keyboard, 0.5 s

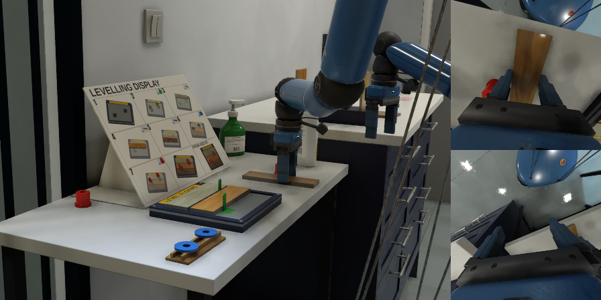R 417 265 1505, 0 100 0, -67 0 -74, 94. L 172 387 1493, 0 100 0, -41 0 -91, 55. Base. Camera 1290, 0 21 98, 100 -2 0

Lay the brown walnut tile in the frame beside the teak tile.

L> a15 r40 s34 e10 x6
